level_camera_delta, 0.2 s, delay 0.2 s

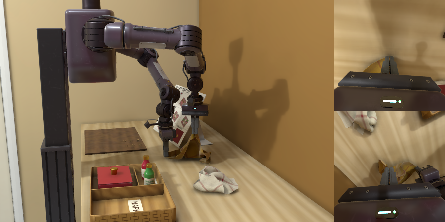R 118 421 1618, 0 100 0, -98 0 19, 2. L -10 553 1718, 0 100 0, -19 0 98, 2. Base. Camera 573, 0 20 98, 100 1 0

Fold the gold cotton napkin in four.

R500496497500499500501 L500491501500500500502 B500500500
